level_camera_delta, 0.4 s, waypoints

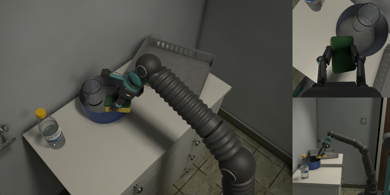R -110 770 564, -51 86 9, 9 -5 99, 49. Camera 1720, 0 80 60, 100 0 0

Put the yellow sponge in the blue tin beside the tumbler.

R473505560496531500499
